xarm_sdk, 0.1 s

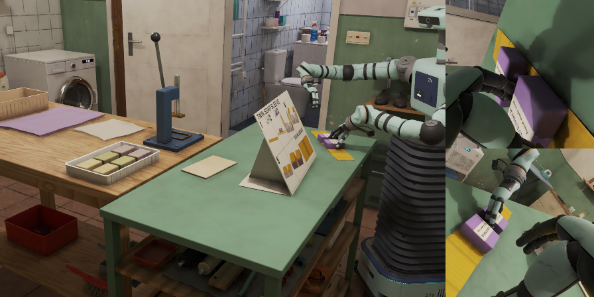R 557 -173 990, 0 24 -97, 1 97 24, 66, tips 13 0 105, 18 79 105, 4 79 105. L 517 57 881, 50 -1 -87, 1 100 0, 67, tips 13 1 105, 18 -79 106, 4 -79 106. Base. Camera 1225 1824 1504, -11 -93 -34, -99 11 3
right.set_servo_cartesian([557.0, -172.6, 989.9, 165.9, 0.1, 179.6])
right.set_gripper_position(693)
right.move_thumb(13.0, 0.3, 104.7)
right.move_index(18.0, 78.6, 105.3)
right.move_middle(3.5, 78.6, 105.4)
left.set_servo_cartesian([517.2, 56.7, 881.1, -179.8, 29.8, 179.3])
left.set_gripper_position(703)
left.move_thumb(12.7, 0.6, 104.6)
left.move_index(18.0, -78.7, 105.6)
left.move_middle(3.6, -78.7, 105.6)
base.move(0.0, 0.0, 0.0)

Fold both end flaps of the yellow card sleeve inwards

right.set_servo_cartesian([556.9, -172.7, 989.9, 166.0, 0.1, 179.6])
right.set_gripper_position(700)
right.move_thumb(13.1, 0.3, 104.7)
right.move_index(18.0, 78.7, 105.3)
right.move_middle(3.6, 78.7, 105.4)
left.set_servo_cartesian([517.1, 57.1, 903.6, -179.8, 29.8, 179.3])
left.set_gripper_position(701)
left.move_thumb(12.8, 0.4, 104.6)
left.move_index(17.9, -79.2, 105.5)
left.move_middle(3.7, -78.9, 105.5)
base.move(0.0, -0.2, 0.0)
